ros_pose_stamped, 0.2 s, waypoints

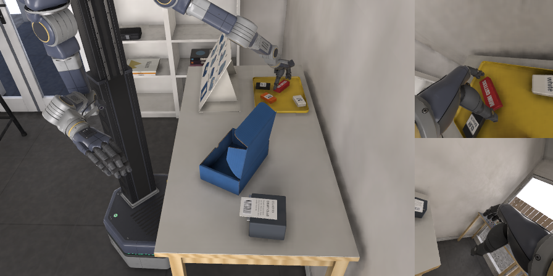R 501 -290 1110, 58 7 -82, 81 11 58, 88, tips 15 -5 125, 21 98 126, 4 98 125, -12 99 122, -28 99 105. L 251 699 840, 0 2 -100, 14 -99 -2, 96, tips 15 12 123, 24 -106 124, 6 -106 125, -10 -40 66, -21 -39 60. Base. Camera 1172 -515 1768, -60 47 -65, 65 76 -5
right_pose: {position: {x: 0.5009, y: -0.2900, z: 1.1099}, orientation: {x: 0.629, y: 0.716, z: 0.226, w: 0.203}}
right_gripper: {position: 0.0883}
right_thumb: {thumb_x: 0.0153, thumb_y: -0.0050, thumb_z: 0.1246}
right_index: {index_x: 0.0210, index_y: 0.0982, index_z: 0.1257}
right_middle: {middle_x: 0.0039, middle_y: 0.0983, middle_z: 0.1253}
right_ring: {ring_x: -0.0122, ring_y: 0.0988, ring_z: 0.1220}
right_little: {little_x: -0.0280, little_y: 0.0987, little_z: 0.1053}
left_pose: {position: {x: 0.2509, y: 0.6988, z: 0.8399}, orientation: {x: -0.998, y: -0.068, z: 0.002, w: 0.008}}
left_gripper: {position: 0.0960}
left_thumb: {thumb_x: 0.0149, thumb_y: 0.0122, thumb_z: 0.1230}
left_index: {index_x: 0.0239, index_y: -0.1056, index_z: 0.1244}
left_middle: {middle_x: 0.0062, middle_y: -0.1063, middle_z: 0.1252}
left_ring: {ring_x: -0.0096, ring_y: -0.0403, ring_z: 0.0664}
left_little: {little_x: -0.0213, little_y: -0.0389, little_z: 0.0599}
base: {forward: 0.0000, left: 0.0000, turn_left: 0.000}

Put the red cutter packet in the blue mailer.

right_pose: {position: {x: 0.5007, y: -0.2896, z: 1.1102}, orientation: {x: 0.629, y: 0.716, z: 0.226, w: 0.202}}
right_thumb: {thumb_x: 0.0154, thumb_y: -0.0051, thumb_z: 0.1246}
right_index: {index_x: 0.0209, index_y: 0.0980, index_z: 0.1256}
right_middle: {middle_x: 0.0037, middle_y: 0.0989, middle_z: 0.1253}
right_ring: {ring_x: -0.0122, ring_y: 0.0986, ring_z: 0.1221}
right_little: {little_x: -0.0281, little_y: 0.0996, little_z: 0.1047}
left_pose: {position: {x: 0.2519, y: 0.6986, z: 0.8220}, orientation: {x: -0.997, y: -0.072, z: 0.003, w: 0.009}}
left_thumb: {thumb_x: 0.0149, thumb_y: 0.0124, thumb_z: 0.1229}
left_index: {index_x: 0.0238, index_y: -0.1055, index_z: 0.1245}
left_middle: {middle_x: 0.0061, middle_y: -0.1065, middle_z: 0.1251}
left_ring: {ring_x: -0.0101, ring_y: -0.0403, ring_z: 0.0662}
left_little: {little_x: -0.0218, little_y: -0.0397, little_z: 0.0589}
base: {forward: 0.0003, left: 0.0003, turn_left: -0.001}
